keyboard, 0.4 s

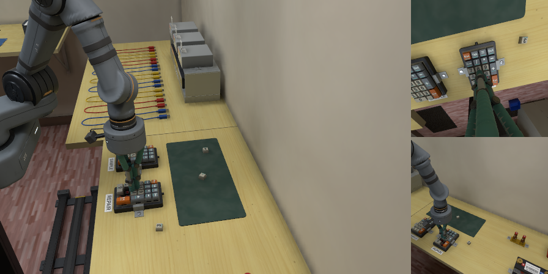R -205 645 757, 0 100 0, 65 0 -76, 2. Base. Camera 687, 0 54 84, 100 1 0

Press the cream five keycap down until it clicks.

> d5 r18 w4 e2 z26
